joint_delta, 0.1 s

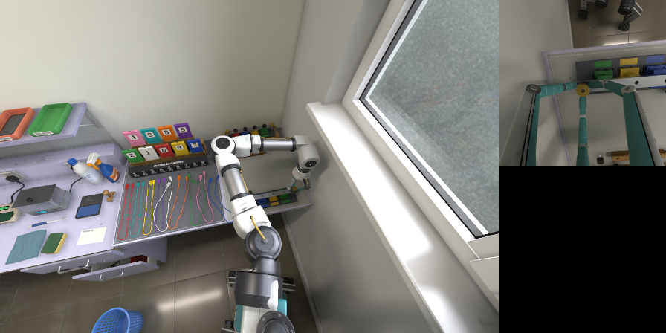R joints 103 57 89 113 -91 -85 -153, -117 -580 69, 0 0 -100, 96 -29 0, 27, tips 0 -20 199, 17 10 199, -17 10 200. Torso joints 267. Base. Head -84 56. Camera 77 -82 999, 6 -55 -83, -99 -11 0

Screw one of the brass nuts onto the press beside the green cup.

R500498501500499501536492t500503500i497498500m504497500 B500500500 E500500
